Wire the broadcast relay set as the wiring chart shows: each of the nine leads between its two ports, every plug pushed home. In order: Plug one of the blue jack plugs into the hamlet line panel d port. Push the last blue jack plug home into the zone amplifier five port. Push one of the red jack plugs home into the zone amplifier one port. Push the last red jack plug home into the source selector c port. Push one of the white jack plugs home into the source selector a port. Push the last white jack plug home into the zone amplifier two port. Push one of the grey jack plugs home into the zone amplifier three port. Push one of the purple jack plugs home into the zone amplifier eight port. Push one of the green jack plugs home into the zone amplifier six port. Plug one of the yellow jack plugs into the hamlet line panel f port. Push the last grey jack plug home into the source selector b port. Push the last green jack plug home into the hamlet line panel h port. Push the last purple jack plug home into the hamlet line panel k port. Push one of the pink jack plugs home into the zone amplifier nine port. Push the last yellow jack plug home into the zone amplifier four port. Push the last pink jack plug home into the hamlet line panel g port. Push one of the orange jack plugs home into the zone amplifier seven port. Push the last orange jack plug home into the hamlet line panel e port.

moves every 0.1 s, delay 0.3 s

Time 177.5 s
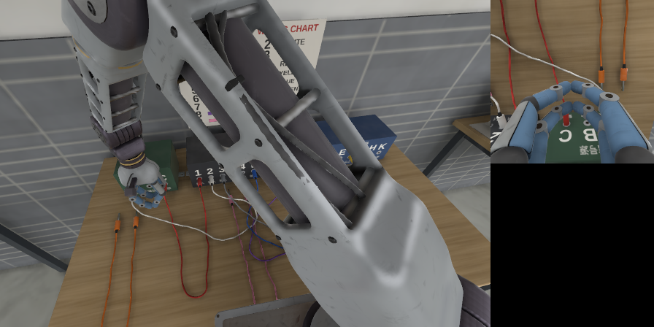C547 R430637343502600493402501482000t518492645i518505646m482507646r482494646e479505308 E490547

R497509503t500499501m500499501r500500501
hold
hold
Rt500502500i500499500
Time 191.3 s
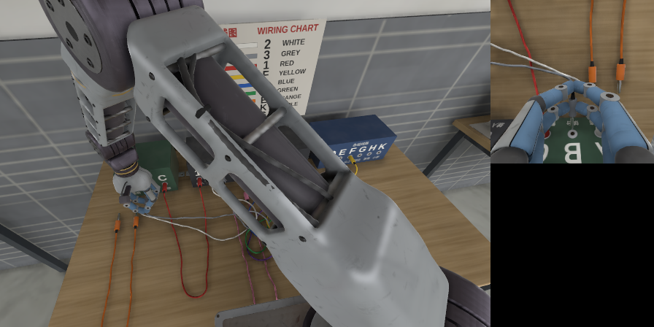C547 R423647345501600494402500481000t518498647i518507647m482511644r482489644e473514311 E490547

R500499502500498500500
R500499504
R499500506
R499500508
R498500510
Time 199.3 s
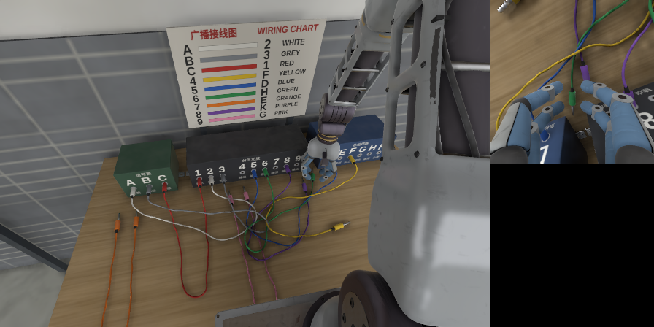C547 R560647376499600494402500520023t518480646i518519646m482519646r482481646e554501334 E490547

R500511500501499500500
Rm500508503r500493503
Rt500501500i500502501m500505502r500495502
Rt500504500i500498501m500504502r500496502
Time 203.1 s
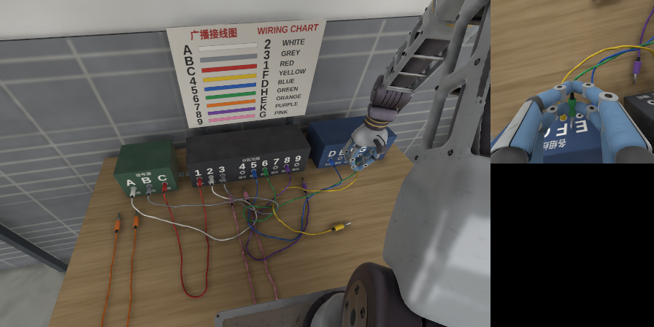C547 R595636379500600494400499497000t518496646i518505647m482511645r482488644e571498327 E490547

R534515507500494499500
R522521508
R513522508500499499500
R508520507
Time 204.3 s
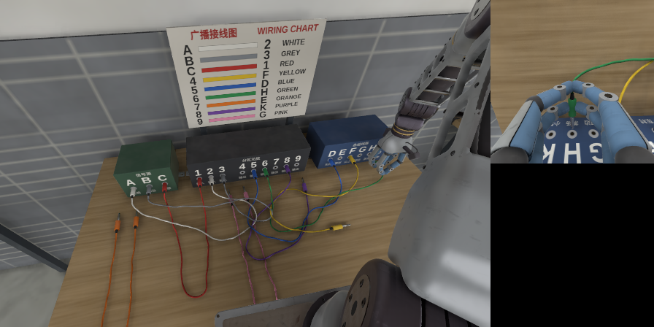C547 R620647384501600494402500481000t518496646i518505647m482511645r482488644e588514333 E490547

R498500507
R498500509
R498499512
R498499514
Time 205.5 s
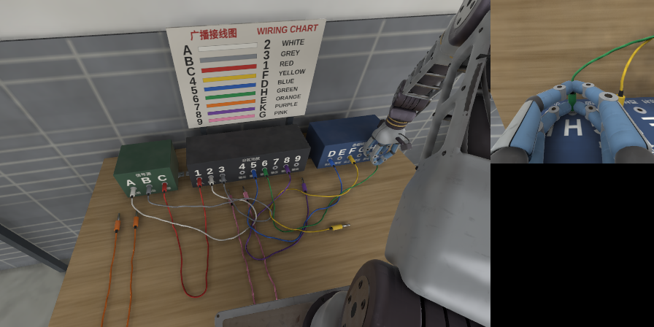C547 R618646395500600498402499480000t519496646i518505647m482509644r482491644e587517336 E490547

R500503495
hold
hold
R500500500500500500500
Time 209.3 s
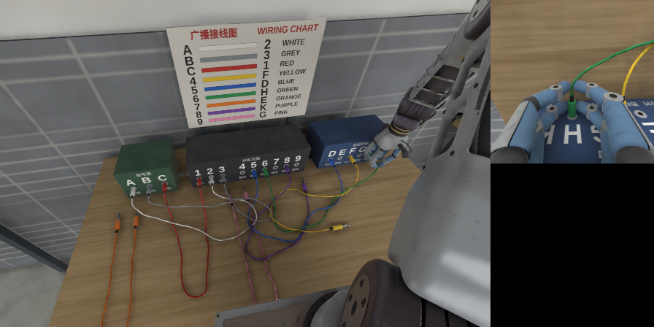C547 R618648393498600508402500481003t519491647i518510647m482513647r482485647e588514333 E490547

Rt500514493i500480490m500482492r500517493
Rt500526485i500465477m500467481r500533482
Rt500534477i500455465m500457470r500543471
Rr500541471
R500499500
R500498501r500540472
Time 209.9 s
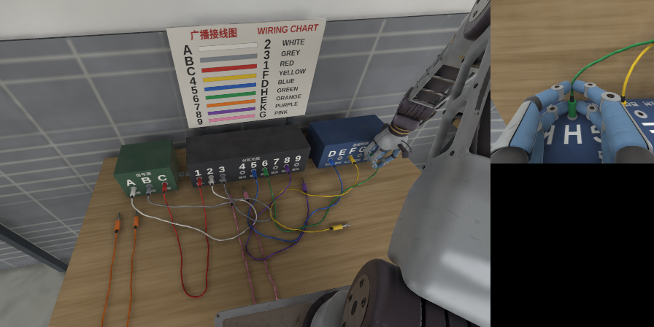C547 R619648393498600508402500481000t518492647i518508647m482512646r482488646e588514333 E490547

R500498502i500458467
R499499503
R499498507501500500500
R498498510
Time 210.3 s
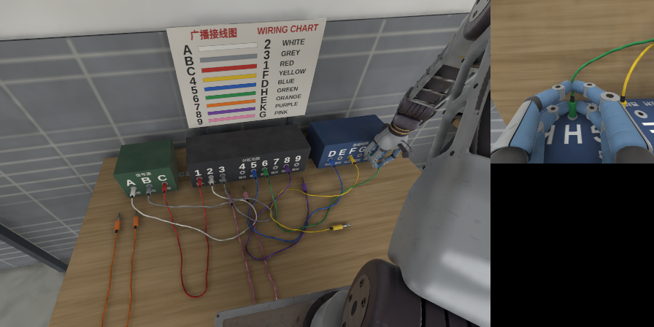C547 R619648393498600508402500481000t519494647i518507647m482512646r482489646e588514333 E490547

R498498510t500529480
hold
R500498503i500460469
R501499499
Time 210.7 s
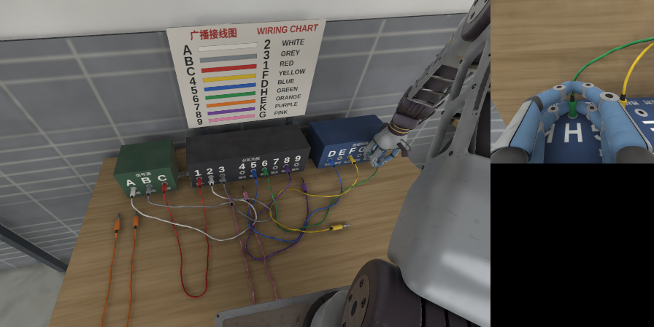C547 R618648394498600508402500481000t518496646i518504646m482511646r482489646e588515334 E490547

R500499499
Ri500460468
hold
hold
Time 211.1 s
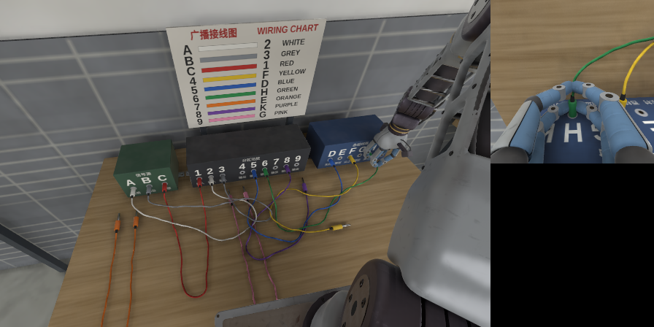C547 R618648394498600508402500481000t518496646i518505646m482512646r482489646e588514334 E490547

Rt500526483i500463473m500462475r500537476
R500498500t500511492i500481487m500478488r500522488
R500497500t500493499i500504498m500498498r500501498
R499495499t500487501i500513501m500506501r500494501
R497487495t500486502i500516502m500507501r500493501
R492478489t500492502i500510502m500504501r500498501
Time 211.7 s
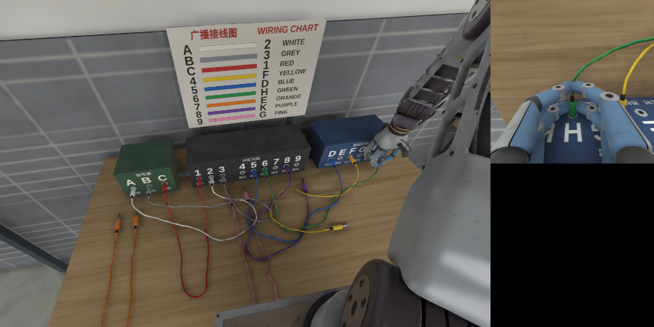C547 R618648394498600508402500481000t518494645i518505646m482512646r482488646e588514333 E490547

R480476482499501500500t500497500m500504500r500497500
R466479479498503500500t500497500i500504500m500505500r500495500
R455488479497504500500t500495500i500505500m500507500r500493500
R451496480496504500500m500505500
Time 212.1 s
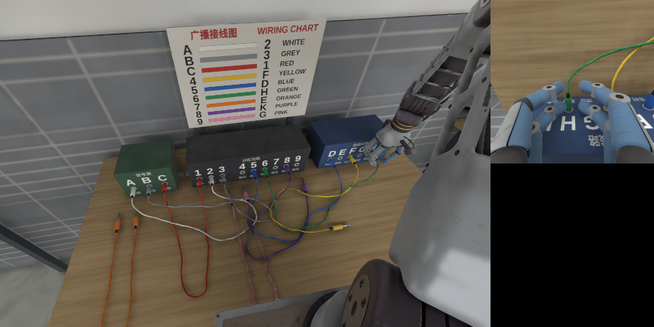C547 R616641391499600509402500481022t518481647i518519647m482517647r482483647e586509331 E490547

R450501480496504500500r500497500
R449500480496504500500
R449500481496504500500
R449500481497504500500
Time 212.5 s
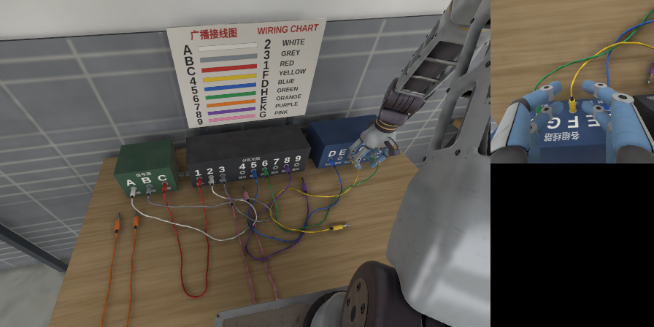C547 R597637381499600504401500487031t518477647i518523647m482523647r482476647e576499326 E490547

R449500481497504500500
R449501481496504500500
R452505482496504500500
R456510483497503501500
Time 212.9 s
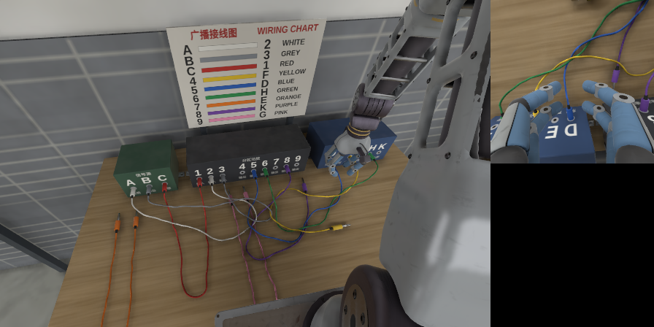C547 R575637373500600500400500493032t518476647i518524647m482524647r482476647e564494325 E490547

R467515487498502501500
R479516492
R490511496
hold
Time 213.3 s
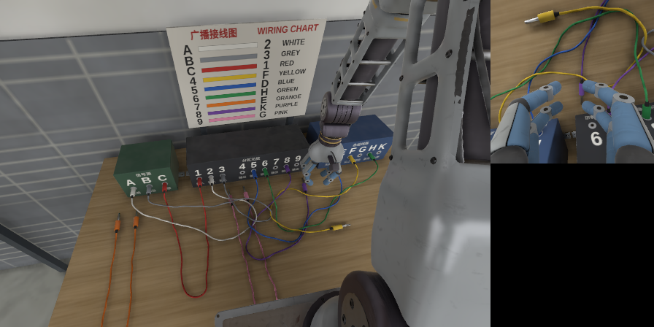C547 R555640365500600495400500498032t518476647i518524647m482524647r482476647e552492325 E490547

hold
hold
R500505512t500504500i500495500m500497500r500503500
R500510523500499500500t500506500i500494500m500495500r500505500
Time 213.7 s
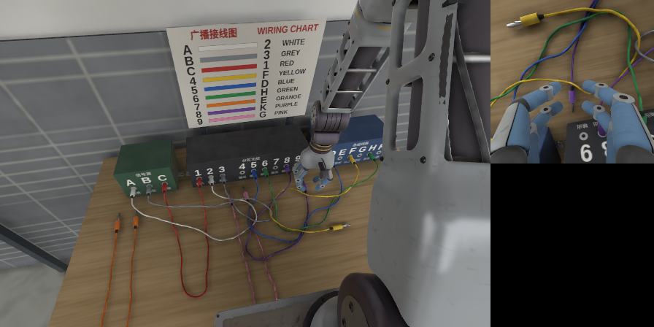C547 R551643363500600495400500499032t518476647i518524647m482524647r482476647e549494328 E490547

R500517523500498500500
R501520516t500501500i500498500m500498500r500502500
R501522508t500506498i500491497m500493498r500508498
R500520499t500501500i500499500m500499500r500501500
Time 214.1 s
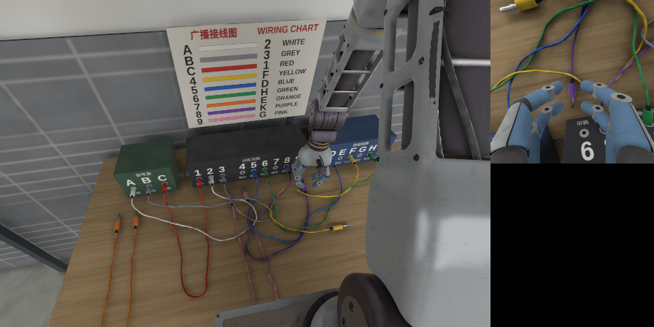C547 R551646370500600495400500498023t518481647i518520647m482521647r482479647e549497331 E490547

R500512491t500503499i500496499m500497499r500503499
R500504485t500498501i500503501m500501501r500499501
R501500483
R501500484
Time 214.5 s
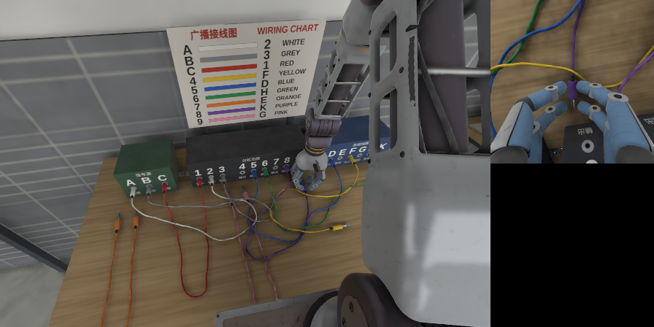C547 R552655371500600494400500497015t518484646i518515646m482516646r482484646e549504338 E490547

R500500490
R500500497
hold
hold
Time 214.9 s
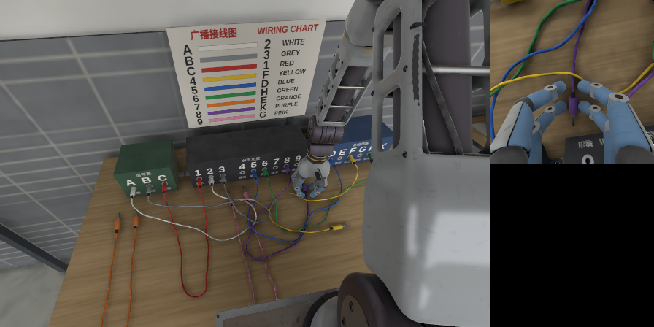C547 R552655365500600495400500497018t518483647i518517647m482517647r482483647e550503337 E490547

hold
R500504500
R500507500499500500500t500502500i500498500m500498500r500502500
R500506500t500505500i500495500m500495500r500505500
Rt500505500m500496500r500504500
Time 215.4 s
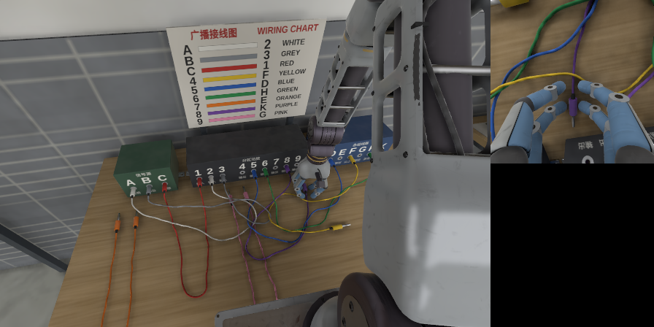C547 R552655365500600495400500497018t518483647i518517647m482517647r482483647e550503337 E490547

Rt500505500i500495500
Rt500505500i500495500m500496501r500504501
Rt500505500i500495500
Rt500505500i500495500
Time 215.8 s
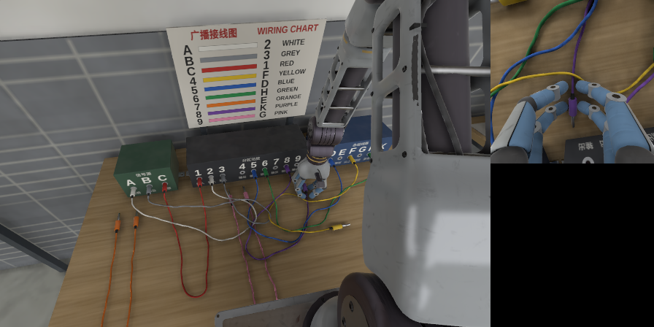C547 R552656365500600495400500497010t518487647i518513647m482516646r482485646e550504337 E490547

Rt500505500i500495500m500495500r500505500
Rt500505500i500495500m500494500r500506500
Rt500506500i500494500
Rt500506499i500493499m500499500r500501500
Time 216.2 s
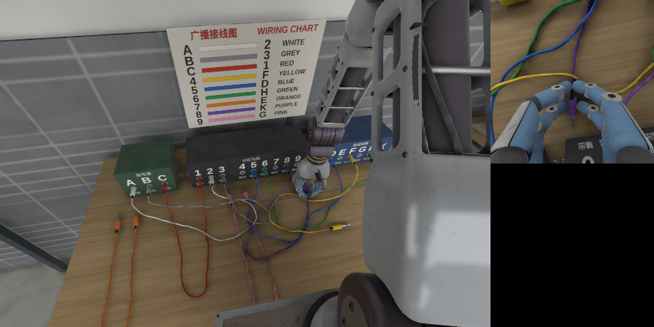C547 R552656365500600495400500497000t518493647i518508647m482515647r482486647e550503337 E490547

Rt500509496i500487494m500488496r500512496
Rt500521487i500470481m500471485r500529485
Rt500531478i500457467m500458472r500542472
Rt500532477i500455464m500456469r500544469
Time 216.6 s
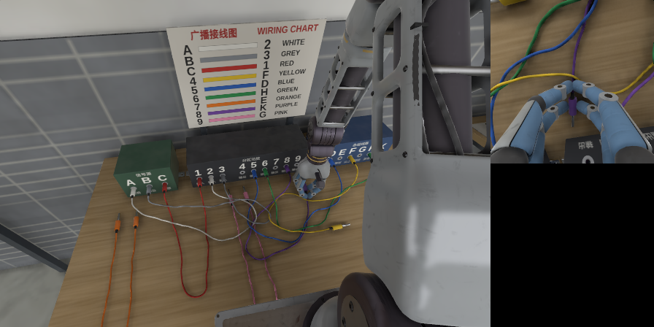C547 R552656365500600495400500497000t518495648i518507649m482514647r482487647e550503337 E490547

hold
R500503499i500455464
R501492499
R503478500
R507461502
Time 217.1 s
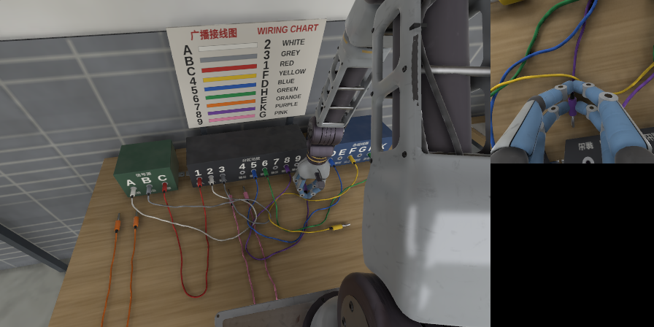C547 R552656365500600495400500497000t518497647i518506648m482511646r482489646e550504337 E490547

R513453503
R528462506500498500500
R543478510500497500500
R551491512499497500500
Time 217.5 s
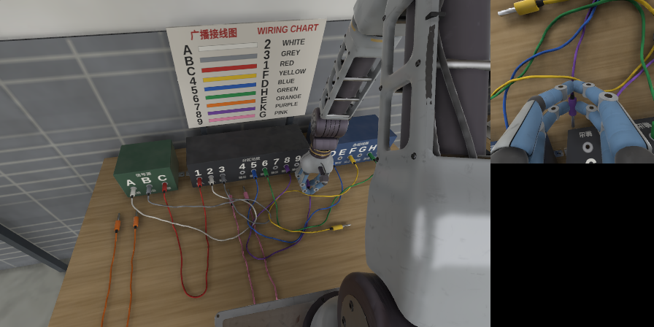C547 R553647365500600494400500497000t518497647i518506648m482511646r482489646e550497331 E490547

R554496512499497500500
R555500512499497500500
R555500512500497499500
R555501513500496499500
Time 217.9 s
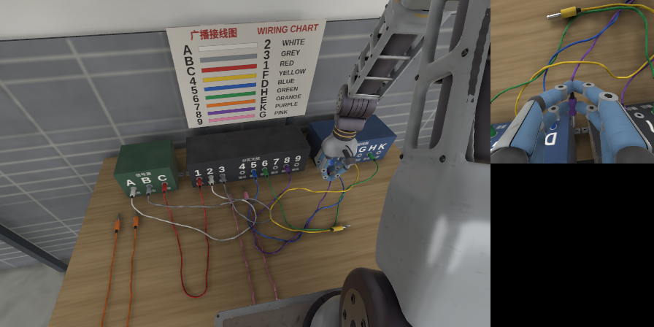C547 R569636369500600494400500493000t518497647i518506648m482511646r482489646e559492324 E490547

R555500513500496499500
R555500512500497499500
R554500512500497499500
R553503513500497500500
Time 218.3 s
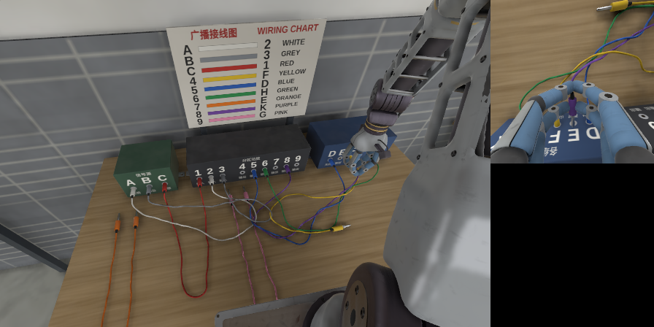C547 R593636374500600493401499488000t518497647i518506648m482511646r482489646e572497326 E490547

R550506513500497500500
R539513513500497499500
R526520513
R515524512
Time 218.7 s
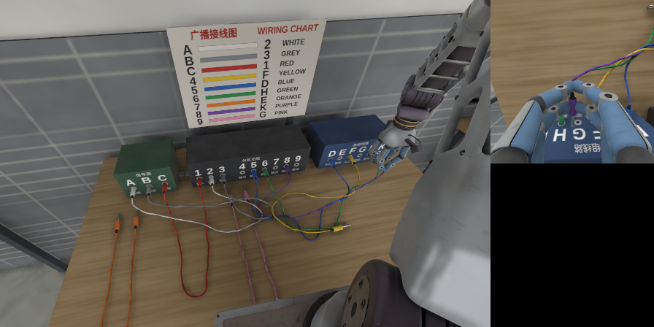C547 R616636380500600493401499484000t518498647i518506648m482511646r482489646e584504327 E490547

R509522509
R504513505
hold
R500500500
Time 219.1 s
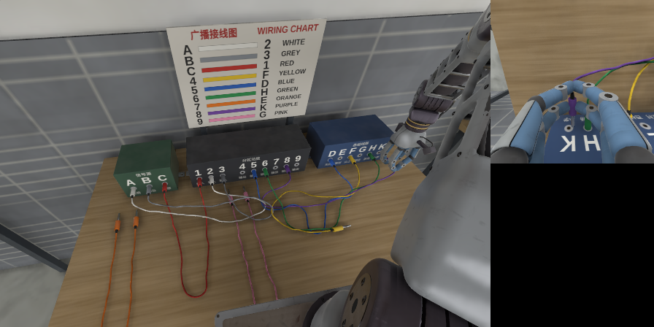C547 R629644385501600493402499481000t518498647i518507648m482511646r482489646e592515332 E490547

hold
R500500500501500500500
R500499500502500500500
R501498501503500500500
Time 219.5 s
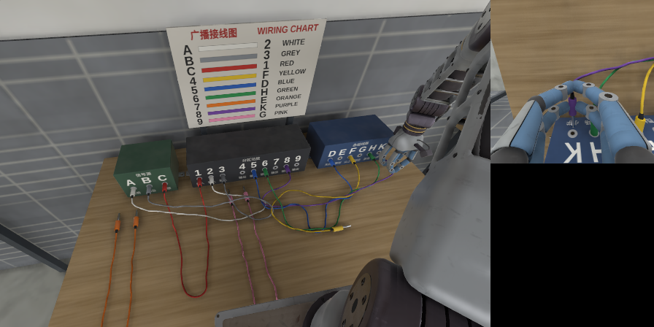C547 R630647386501600493402500481000t518498647i518507648m482511646r482489646e593518333 E490547

R501499502503500500500
R500500502
R499500504
R499500506
